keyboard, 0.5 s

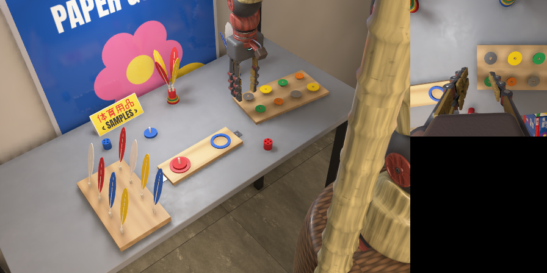R 62 785 999, -1 100 -1, 86 1 50, 47. Base. Camera 873, -5 70 72, 100 7 0

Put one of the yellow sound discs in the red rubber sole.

> d58 f10 w64 e2
